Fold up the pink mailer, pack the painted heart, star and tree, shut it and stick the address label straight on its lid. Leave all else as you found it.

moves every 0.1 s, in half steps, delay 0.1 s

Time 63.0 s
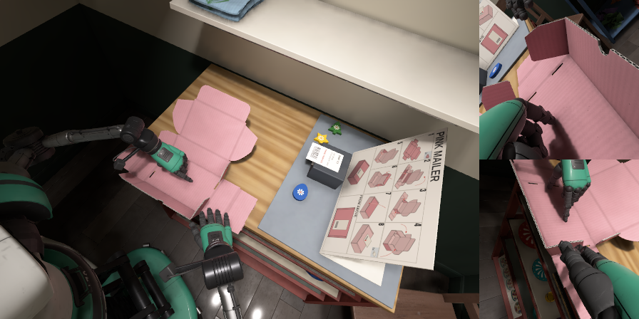C560 R490678277498600494477506597030t555604574i527644597m505654602r482644598l460624585e509634172 L456694349509598515414501551072t516513622i515395624m506456574r490460566l479461560e351664354

R509534472525482501500
R506514495508494500500
R501504504
hold
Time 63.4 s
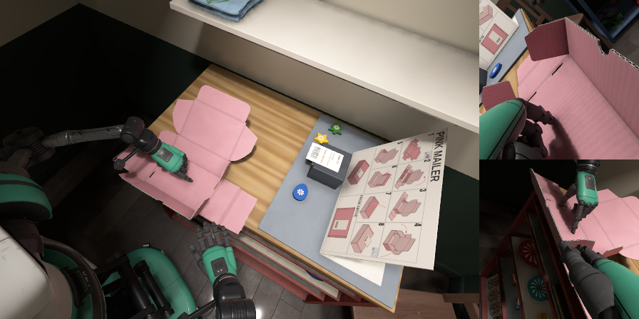C560 R491684273497600509466490593030t555604574i527644597m505654602r482644598l460624585e503634163 L456694349509598515414501550072t516512622i515395624m506456574r490460566l479461560e351664354

hold
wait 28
Li504514503
hold
hold
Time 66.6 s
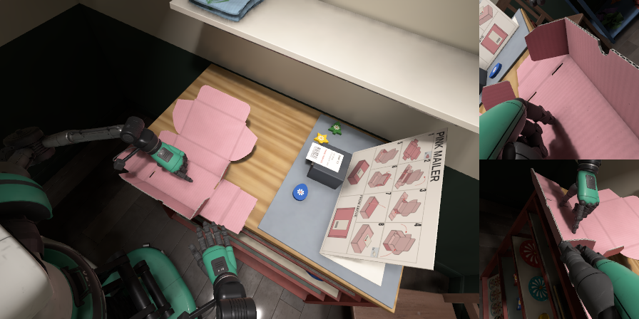C560 R491684273497600509466491594030t555604574i527644597m505654602r482644598l460624585e503634164 L456694349509598515414501551072t516513622i515395624m506456574r490460566l479461560e351664354

hold
hold
Li503514504
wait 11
R524546488517504506500 L497522503
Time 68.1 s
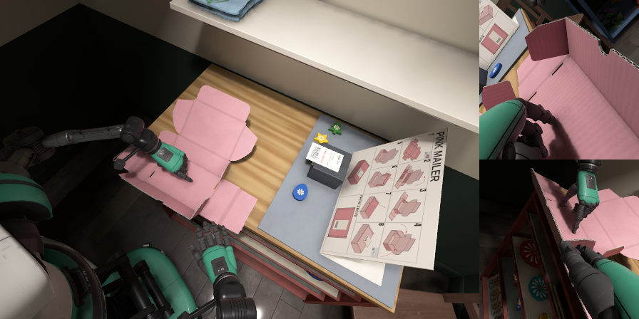C560 R491684273497600509466491594030t555604574i527644597m505654602r482644598l460624585e503634164 L456694349509598515414501550072t516513622i515395624m506456574r490460566l479461560e351664354

R543588473532508511500 L497520503
R549600468535510511500
R543588476529510508500
R539584486522508506500
